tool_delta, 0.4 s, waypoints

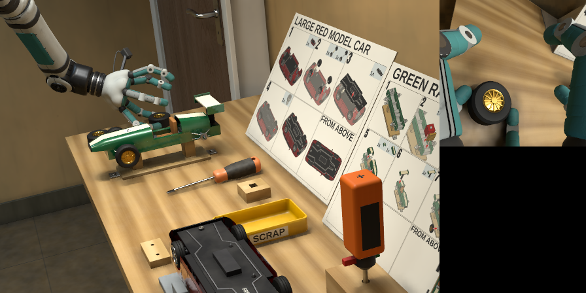R -206 566 1712, 93 37 -2, -13 28 -95, 111, tips 0 -63 146, 60 -20 147, 38 52 147, -37 50 146, -60 -20 147. Base. Camera 628, -4 38 92, 99 11 0

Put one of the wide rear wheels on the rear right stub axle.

R497501500500500500491t500503500i495502500m497496500r504496500l505502500 B500500500
